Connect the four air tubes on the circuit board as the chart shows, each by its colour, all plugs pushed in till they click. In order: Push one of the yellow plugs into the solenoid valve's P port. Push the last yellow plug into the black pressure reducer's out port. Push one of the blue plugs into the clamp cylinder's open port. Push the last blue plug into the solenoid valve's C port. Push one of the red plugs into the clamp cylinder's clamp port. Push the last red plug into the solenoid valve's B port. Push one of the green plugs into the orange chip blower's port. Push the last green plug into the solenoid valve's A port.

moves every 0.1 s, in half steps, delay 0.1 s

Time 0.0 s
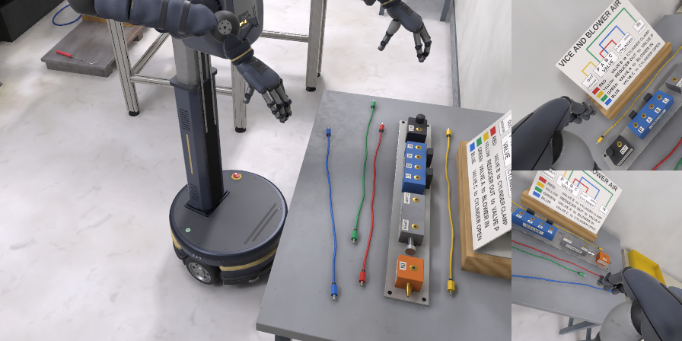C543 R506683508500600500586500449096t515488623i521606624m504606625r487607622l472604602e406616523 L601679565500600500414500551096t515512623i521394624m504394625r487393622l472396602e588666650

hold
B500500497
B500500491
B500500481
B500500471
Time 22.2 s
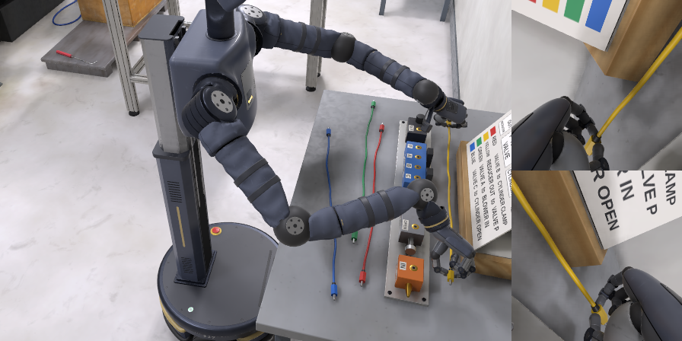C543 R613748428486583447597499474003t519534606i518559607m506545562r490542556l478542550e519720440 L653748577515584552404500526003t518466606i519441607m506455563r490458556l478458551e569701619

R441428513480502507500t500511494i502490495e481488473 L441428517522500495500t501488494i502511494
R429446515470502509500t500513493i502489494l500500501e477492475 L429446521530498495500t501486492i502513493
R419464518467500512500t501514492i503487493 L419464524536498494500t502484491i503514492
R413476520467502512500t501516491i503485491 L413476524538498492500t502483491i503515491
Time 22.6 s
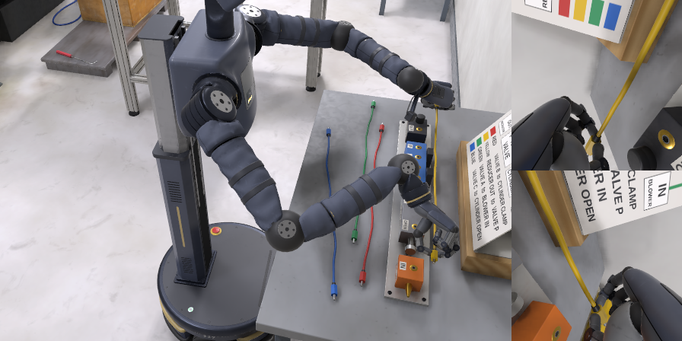C543 R600736431483573434597500474003t519534606i518559607m506545562r490543555l478542550e515718436 L640736581518574565404500526002t518466606i518442607m506455563r490457556l478458551e568698625

R411486520468502510500t501517490 L413486524534498492500
R413492518470502509500i503484491 L415492524530498495500t501484491
R429496513480502507500 L431496519520498497500
R450500510 L453500514510498500500e495498516
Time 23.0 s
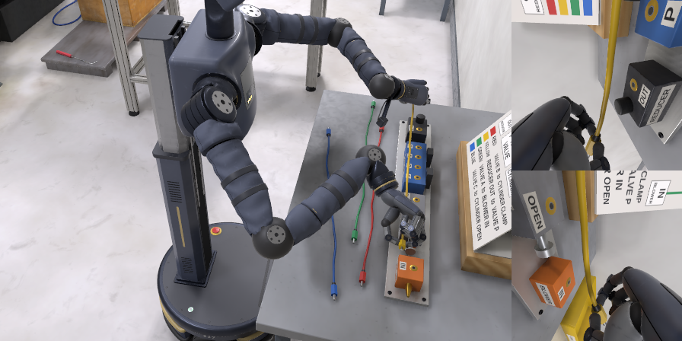C543 R582732435479556420597500474003t519534605i519558607m506545562r490543556l478542551e508719431 L622732586522557579404500527002t519466605i518441607m506455563r490457556l478458551e567698631

R474504505500502500500 L474504509500498502500
R490506498506502500500 L492504506494498502500
R498506500516500497500 L500506508484500505500
R502506502526500493500 L502504510474500507500
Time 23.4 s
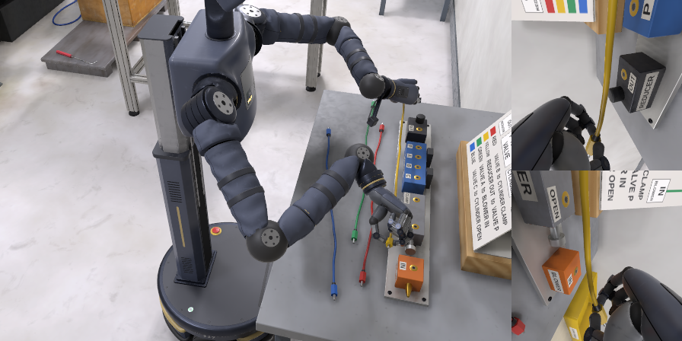C543 R577733436479558421597500474003t519535605i518558607m506545562r490543556l478542551e505720430 L617733588521558579404500526002t519465605i518441607m506455563r490457556l478458551e565698633

R502504508532500490500e486500491 L503502514468500508500
R503502512536498490500 L505502518464500508500
R503504516538498490500 L507504522462500510500
R505504518538500490500 L507502526462500510500
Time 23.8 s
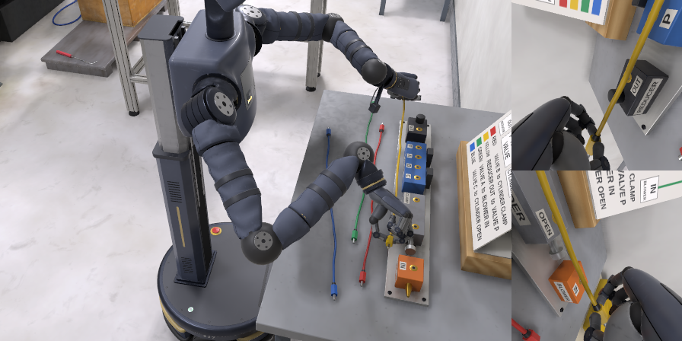C543 R578735440485578440597500475002t519535605i518558607m506545562r490543556l478542551e501720428 L618735590517578560404500527002t519465605i518441607m506455563r490457556l478458551e560699644

R507502522536500490500 L507502528462500508500
R507502528536500490500 L507502528462502508500e461490556
R508504532535500488500 L507502528462502506500
R508504534535500484500t500513493i503486491 L507502530462500504500
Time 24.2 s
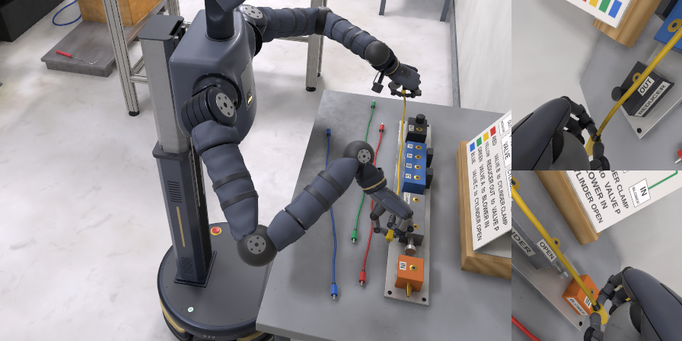C543 R579736445491591460597499475002t519535605i518559608m506545562r490543556l478542551e499722429 L619735594512591539404501528002t519465605i518441607m506455563r490457556l478458551e554698653

R508504538533500482500t499508496i502490494r500501499l500500499 L507502528462498502500
R508502540531502482500t499505498i501493496 L507502528462496500500
R510502542531506480500 L507502528462494496500t499487493i503514492
R510504544531508478500l501500500 L505502528464492494500t498492496i502510495m500499499r500499499l500499499
